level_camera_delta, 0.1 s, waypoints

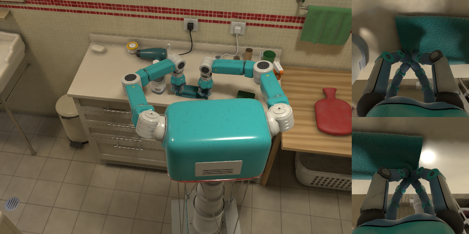R 125 1480 1382, -1 100 0, 57 1 -82, 10, tips 0 -13 121, 10 0 119, 0 10 120, -8 0 118. L -24 1481 1413, 0 100 0, 82 0 57, 8, tips 0 13 121, 9 0 118, 0 -8 118, -8 0 118. Base. Camera 2379, -2 77 64, 100 3 0

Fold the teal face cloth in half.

R500501498500501499496t500496500i504500501m500504500r494500502 L498502498500500500499t500504500i506500501m500494501r494500501 B499500500
